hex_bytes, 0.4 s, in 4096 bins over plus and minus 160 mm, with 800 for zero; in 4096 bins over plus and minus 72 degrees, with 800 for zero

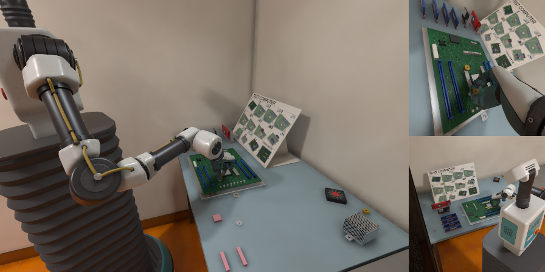R 37 454 632, 1 100 3, 49 -3 87, 8, tips 15 36 123, 24 58 126, 6 59 125, -10 40 60, -21 40 54. Base. Camera 510, -2 41 91, 100 6 0

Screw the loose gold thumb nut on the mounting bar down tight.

80580B7FD8017CFC73FFF8008008008027F47F580080080080280A7E07F480A7D7800800800
